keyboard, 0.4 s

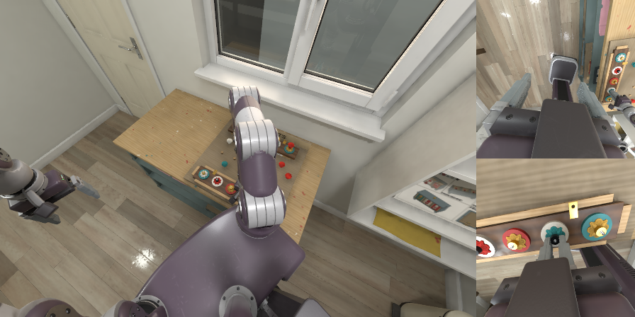R 35 829 314, 0 100 1, 87 0 -49, 16. L -452 488 158, 0 100 0, 74 0 68, 94. Base. Head -43 57. Camera 901, 0 84 54, 100 0 0

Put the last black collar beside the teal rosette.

R> f4 x6
